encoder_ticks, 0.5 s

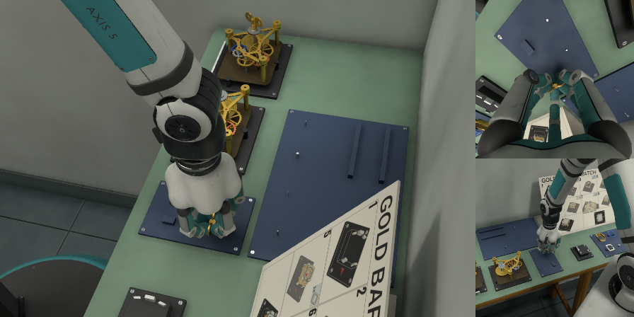R joints 24 37 119 0 24 9, 467 -177 29, 0 0 -100, 84 -55 0, 11, tips 0 -12 145, 11 -5 145, 8 11 146, -9 12 146, -11 -5 145. Torso joints 768. Base. Camera 421 -609 711, 14 61 -78, 95 -30 -6
2316,2473,3401,2049,2318,2156,11,0,-12,145,11,-5,145,8,11,146,-9,12,146,-11,-5,145,768,0,0,2048

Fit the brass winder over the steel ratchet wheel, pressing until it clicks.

2300,2432,3413,2048,2349,2144,0,0,-12,145,10,-4,144,6,9,144,-6,9,144,-10,-3,144,768,0,0,2048
